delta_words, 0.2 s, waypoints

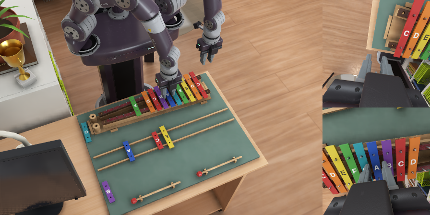R 41 1116 827, 0 100 0, -92 0 -40, 29. L 208 1073 975, -1 100 0, -92 0 -40, 25. Base. Camera 1189, 1 83 56, 100 -1 0

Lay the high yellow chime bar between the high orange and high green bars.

R up 8 open 5 B500500500
